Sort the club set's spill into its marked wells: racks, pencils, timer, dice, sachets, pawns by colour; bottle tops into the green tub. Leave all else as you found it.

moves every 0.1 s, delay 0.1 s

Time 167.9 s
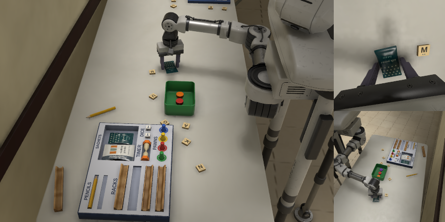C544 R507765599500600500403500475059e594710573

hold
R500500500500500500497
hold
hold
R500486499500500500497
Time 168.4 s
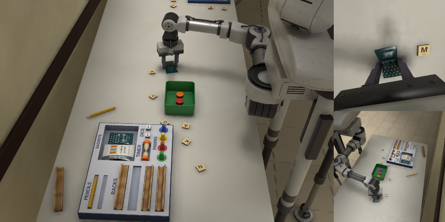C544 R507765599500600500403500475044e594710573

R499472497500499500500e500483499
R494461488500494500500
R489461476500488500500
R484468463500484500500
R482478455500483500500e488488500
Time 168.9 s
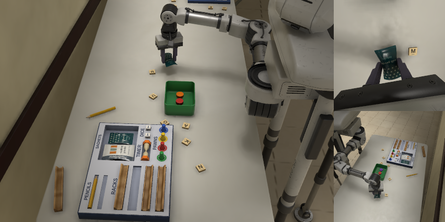C544 R505752594500600500405500467042e593703573

R479487450500483500503e485490500
R478491449500483500500e483492500
R478495449499483500500e478496500
R479496449499483500500
R478498449500483500500
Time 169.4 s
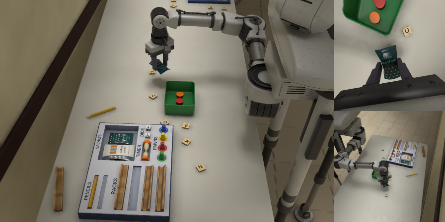C544 R495745569500600501419500441043e585698573

R478498448500483500497e470498499
R478499448500483500500e467496497
R479500449499483500500e467497496
R479502449499483500496e463500494
R478501449500483500500e461499492
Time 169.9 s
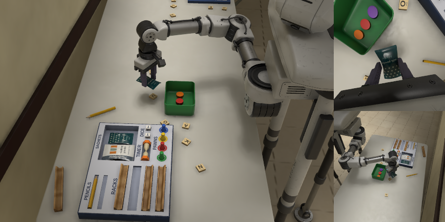C544 R484744543500600501441500419042e570697572

R478502449500483500500e459500490
R478502449500483500500e459500488
R478503449499483500503e458500485
R478503449500483500500e459500483
R478504449500483500500e458501480
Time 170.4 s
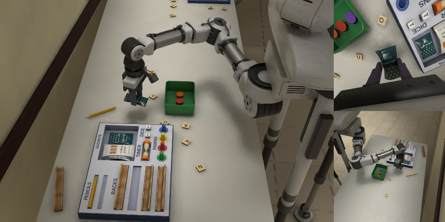C544 R474745517500600500467500405041e549697566

R478505449500483500500e459501478
R479507452499485500500e462502477
R482509456499488501500
R487512469
R493514482500498500500
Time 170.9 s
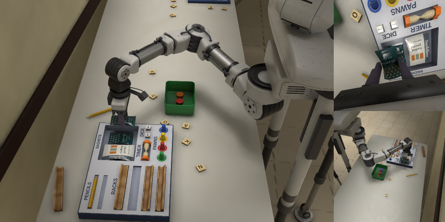C544 R463748492500600500494500400044e529698554

R496510493
hold
hold
hold
hold
R500508500
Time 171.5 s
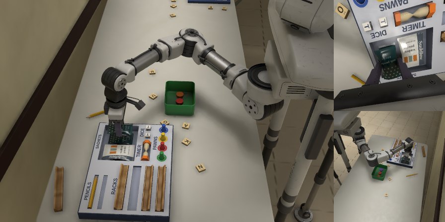C544 R461752487500600500496500400044e525700552

R499517499
R499523499
R500521500e500507501
R500515500
R500509500
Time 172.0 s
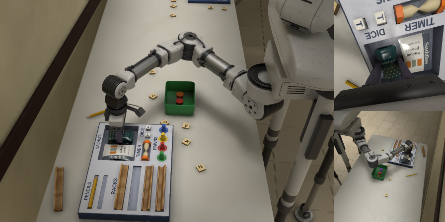C544 R461760487500600500496500400044e525704552

hold
hold
hold
R500500500500500500510
hold
hold
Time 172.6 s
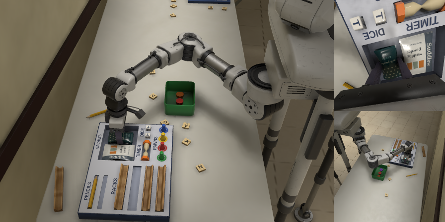C544 R461762487500600500496500400044e525705552

hold
hold
hold
hold
hold
R500485501
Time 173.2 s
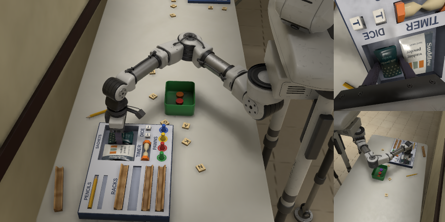C544 R461762487500600500496500400054e525705552

R499472502500501500500
R497473505500508500500
R496486507500515500500e502490500
R495494508500519500500e503491501
R495496508500520500500
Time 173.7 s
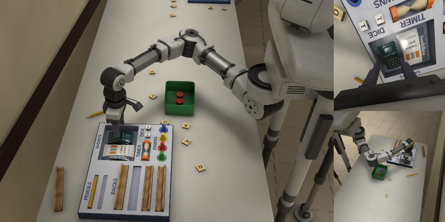C544 R460753489500600500482500402054e525700552

R494496509500520500500
R494497510500520500471
R494497510500520500500
R494498509500520500500
R494498509500520500500e501495500
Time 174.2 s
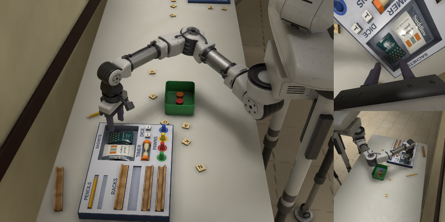C544 R457751493500600500449500414041e526699552

R494499509501520500500e502493500
R494498510501520500500
R494499509500520500500
R494499509500520500500
R494499510500520500500
